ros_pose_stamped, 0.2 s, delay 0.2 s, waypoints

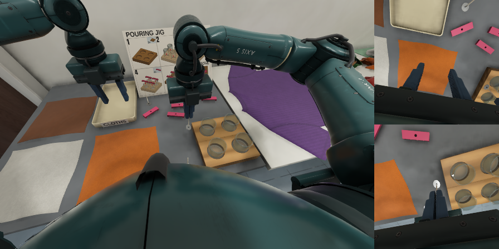R 372 -75 151, 0 0 -100, 0 -100 0, 2. L 453 145 186, 0 0 -100, 0 -100 0, 51. Base. Head -12 52. Camera 103 -15 443, 61 -12 -78, -20 -98 0
right_pose: {position: {x: 0.3721, y: -0.0751, z: 0.1506}, orientation: {x: 1.000, y: 0.002, z: 0.000, w: 0.000}}
right_gripper: {position: 0.0016}
left_pose: {position: {x: 0.4532, y: 0.1447, z: 0.1863}, orientation: {x: -1.000, y: 0.001, z: -0.002, w: 0.000}}
left_gripper: {position: 0.0513}
base: {forward: 0.0000, left: 0.0000, turn_left: 0.000}
head: {pan: -0.201, tilt: 0.900}

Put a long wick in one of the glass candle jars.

right_pose: {position: {x: 0.3733, y: -0.0947, z: 0.1706}, orientation: {x: 1.000, y: 0.000, z: 0.000, w: 0.000}}
right_gripper: {position: 0.0038}
left_pose: {position: {x: 0.4527, y: 0.1444, z: 0.1866}, orientation: {x: -1.000, y: 0.001, z: -0.002, w: 0.000}}
base: {forward: -0.0001, left: 0.0003, turn_left: 0.000}
head: {pan: -0.199, tilt: 0.899}
